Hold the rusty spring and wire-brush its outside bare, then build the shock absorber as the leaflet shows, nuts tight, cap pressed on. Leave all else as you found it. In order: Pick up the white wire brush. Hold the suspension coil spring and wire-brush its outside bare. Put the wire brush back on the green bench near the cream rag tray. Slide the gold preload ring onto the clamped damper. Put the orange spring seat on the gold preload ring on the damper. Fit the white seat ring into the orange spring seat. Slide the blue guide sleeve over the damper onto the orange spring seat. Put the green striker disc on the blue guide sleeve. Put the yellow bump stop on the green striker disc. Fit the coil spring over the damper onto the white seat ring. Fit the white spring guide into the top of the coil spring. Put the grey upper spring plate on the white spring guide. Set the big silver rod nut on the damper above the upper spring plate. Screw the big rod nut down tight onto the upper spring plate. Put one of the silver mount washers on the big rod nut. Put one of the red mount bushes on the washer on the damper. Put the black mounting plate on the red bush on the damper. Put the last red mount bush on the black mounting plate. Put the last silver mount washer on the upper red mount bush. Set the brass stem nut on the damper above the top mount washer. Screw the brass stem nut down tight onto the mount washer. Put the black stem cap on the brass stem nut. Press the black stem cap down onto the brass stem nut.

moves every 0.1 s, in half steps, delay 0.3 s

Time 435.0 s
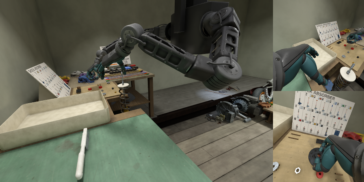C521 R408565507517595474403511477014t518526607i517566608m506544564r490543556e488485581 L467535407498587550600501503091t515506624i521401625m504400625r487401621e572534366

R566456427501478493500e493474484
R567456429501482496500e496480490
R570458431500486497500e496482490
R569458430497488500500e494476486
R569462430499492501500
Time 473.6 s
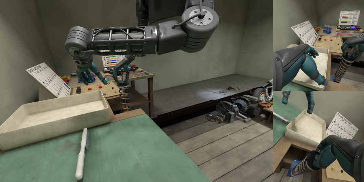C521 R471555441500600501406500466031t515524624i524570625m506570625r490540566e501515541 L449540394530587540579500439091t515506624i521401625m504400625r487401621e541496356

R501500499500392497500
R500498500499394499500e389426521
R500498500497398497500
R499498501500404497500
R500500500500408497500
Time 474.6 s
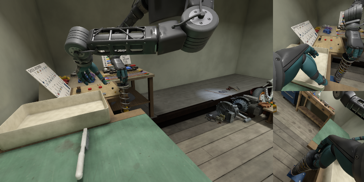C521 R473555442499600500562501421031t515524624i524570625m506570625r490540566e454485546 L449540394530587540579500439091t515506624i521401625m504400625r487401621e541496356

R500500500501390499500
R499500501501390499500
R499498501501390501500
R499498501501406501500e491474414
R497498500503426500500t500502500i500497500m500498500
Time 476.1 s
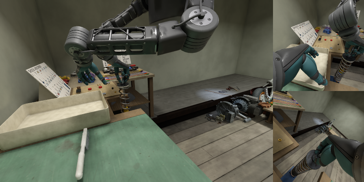C521 R473554443500600500578500562014t515530625i524558626m506561626r490540566e447477507 L449540394530587540579500439091t515506624i521401625m504400625r487401621e541497356

R499500499500518500500t501514496i499495498
R501500499500544500500t501514496i499494498m500493497r500500497
R503500497499572501500m500492497r500500497
R503500497499594501500
R504500496500604500500r500500497e505510593
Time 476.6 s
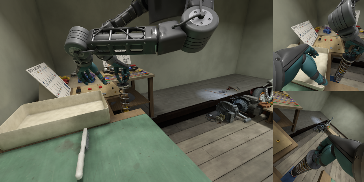C521 R472554443500600500587500549011t516532624i524557625m506561625r490540563e447478510 L449540394530587540579500439091t515506624i521401625m504400625r487401621e541497356

R503500494500608500500
R501500493500608500500t500514495r500501497
R500502494497608500500t499516494i498494497
R500502494497604500500t499518493i498493497m500492496
R500500492497598500500t499520493r500501499e554538576
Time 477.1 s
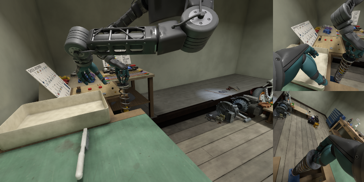C521 R473554442500600501591501458011t517532624i524557625m506560625r490540558e449482534 L449540395530587540579500439091t515506624i521401625m504400625r487401621e541496356

R499500493499594501500e570552563
R499500493499594501500r500501499
R496500493499592501500r500501499
R496500493499596501500
R496500493500602503500
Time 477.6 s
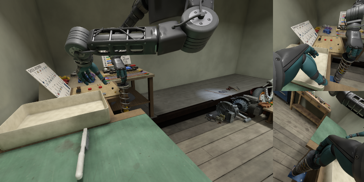C521 R473555442500600501521501402011t516532624i523556625m507559625r490542556e463490553 L450540394530587540579500439091t515506624i521401625m504400625r487401621e541496356

R496500493500606503500
R494500494500608503500
R493500496500610503500
R492500497501612501500
R493500499503612503500e594544405
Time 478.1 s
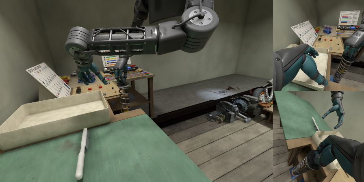C521 R472555442501600500433501425011t515532624i523556625m507559625r490543556e488507552 L450540395531587540579500439091t515506624i521401625m504400625r487401621e541496356

R494500500503608503500
R496498501503592503500
R496498501501570501500i499496499r500501500
R497498500503540500500
hold
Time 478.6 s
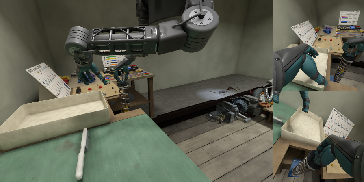C521 R472555442500600499401501513010t515532624i523555624m507560625r490543556e513518529 L450540394531587540579500439091t515506624i521401625m504400625r487401621e541496356

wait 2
Rt501511497i500498499m499495498
Rt500501500i500499500m500499500
Rt500498500i500502500m500502500
Rt500497500i500504500m501504500
Rt500493499i500513500m500510500r500499502
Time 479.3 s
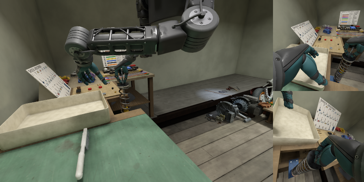C521 R472555442500600499405500530012t514531624i523555625m506560625r490544556e516518523 L450540394530587540579500439091t515506624i521401625m504400625r487401621e541496356

Rt501492499i500512500m500508500r500498506
Rt501495499r500497506
Rt501499500i500504500r500498507
Rt500502501
Rr500500503
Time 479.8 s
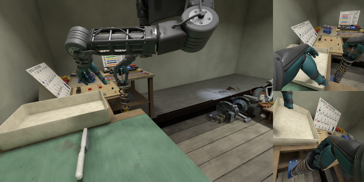C521 R471554442500600500405500530030t515523624i523567625m507569625r490542559e516518523 L449540394530587540579500439091t515506624i521401625m504400625r487401621e541496356

R500500500500490500500r500500502e487500513
R500500500500466500500e473498538
R499500501500438500500
R500500500500412500500
R501502499500398500500e420474595
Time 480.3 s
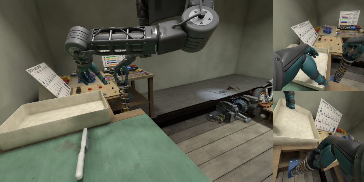C521 R471555442500600500402500519030t515524625i523570625m507570625r490540566e513518526 L449540394530587540579500439091t515506624i521401625m504400625r487401621e541496356

R501500499500392500500
R501500499499390499500
R501500499499390499500e393438565
R501500499499392499500
R500498500500394497500
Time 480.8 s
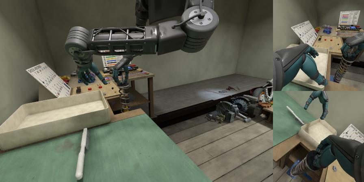C521 R472555441499600501419500441030t515524625i523570625m507570625r490540566e498513545 L449540394530587540579500439091t515506624i521401625m504400625r487401621e541496356

R500500500500398497500
R499498501500404497500
R499498501500408497500
R500500500500408497500
R501500499500406497500
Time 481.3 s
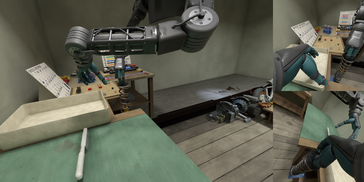C521 R473555441499600501513501401030t515524625i523570625m507570625r490540566e465492554 L449540394530587540579500439091t515506624i521401625m504400625r487401621e541496356

R501498499500402497500
R501498501500396497500
R501500501501392499500
R500500500501390499500
R499498501501390499500
